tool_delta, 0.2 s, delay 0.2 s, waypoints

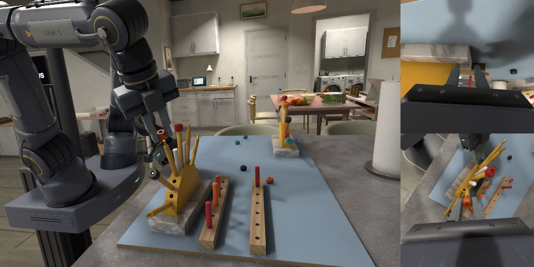R -92 123 508, 13 91 39, 87 -29 40, 21. L -45 306 702, 64 68 -35, 47 2 88, 30. Base. Camera 361, -2 25 97, 100 7 0

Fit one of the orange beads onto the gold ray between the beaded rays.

R498501500501499499479 L512501508499505501501 B500500500
